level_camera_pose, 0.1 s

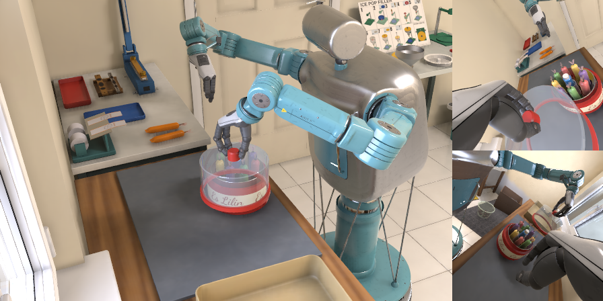R -85 664 1469, 0 100 0, 28 0 -96, 6, tips 15 31 124, 16 62 125, 6 44 74. L -6 637 1070, 0 100 0, 78 0 -63, 23, tips 15 -27 124, 20 -64 125, 4 -67 125. Base. Camera 928, -2 51 86, 100 4 0
R479666617500600500528500404006t500500500i500500500m500500500 L498659518500600500578500437023t500500500i500500500m500500500 B500500500

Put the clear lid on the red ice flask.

L499650526500600499578500437008t503466486i500524490m501513495
